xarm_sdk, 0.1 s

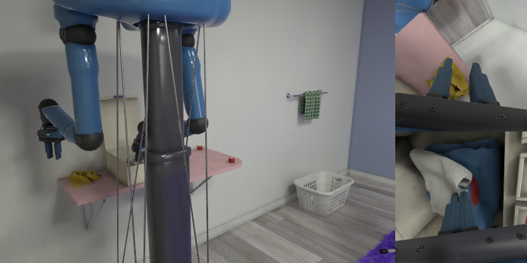R 409 -127 85, 47 0 -88, -88 0 -47, 2. L 387 287 195, 8 0 -100, 71 70 6, 30. Base. Camera -977 507 556, 78 -59 -21, -61 -79 -1
right.set_servo_cartesian([409.4, -127.1, 84.6, -152.1, 0.2, -90.0])
right.set_gripper_position(22)
left.set_servo_cartesian([387.2, 287.4, 195.1, 176.7, 3.4, 134.5])
left.set_gripper_position(269)
base.move(0.0, 0.0, 0.0)

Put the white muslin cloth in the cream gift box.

right.set_servo_cartesian([408.6, -127.1, 84.3, -152.6, 0.2, -90.0])
right.set_gripper_position(158)
left.set_servo_cartesian([387.3, 287.3, 195.1, 176.7, 3.4, 134.5])
base.move(0.0, -0.1, 0.0)
